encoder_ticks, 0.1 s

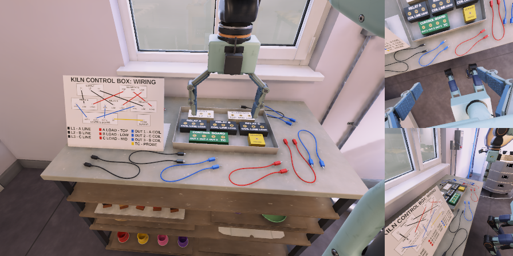R joints -13 0 1 93 0 87 14, 405 95 310, 0 0 -100, 0 -100 0, 138. Torso joints 241. Base. Camera 5 142 588, 77 6 -63, 8 -100 0
1902,2050,2063,3107,2048,3034,2210,138,241,0,0,2048

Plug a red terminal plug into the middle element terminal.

1901,2051,2064,3107,2048,3034,2211,138,241,23,33,2049
